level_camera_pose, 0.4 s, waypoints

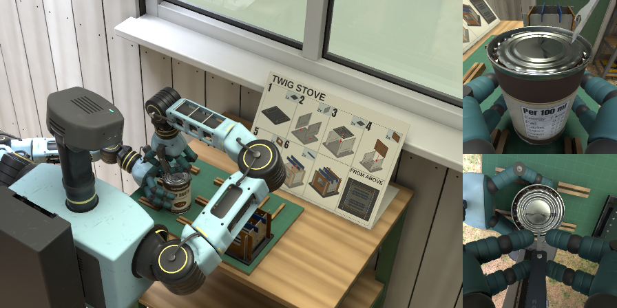R -129 1249 1385, 5 99 9, 93 -1 -37, 9, tips 19 -12 109, 19 13 109, -19 11 108, -19 -14 110. L -120 1349 1408, 84 26 -48, -50 0 -87, 64, tips 19 39 131, 19 -41 131, -19 -42 131, -19 42 131. Base. Camera 1415, 1 65 76, 100 -2 0
R468812596505599509593499463009t500500500i500500500m500500500r500500500 L470837602584526452450500413064t500500500i500500500m500500500r500500500 B500500500

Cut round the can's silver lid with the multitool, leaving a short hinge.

R468810596505599509593499463009t500499499m500481485r500522481 L470838603584526452450500413049t500493500i501512499m501512500r501488500
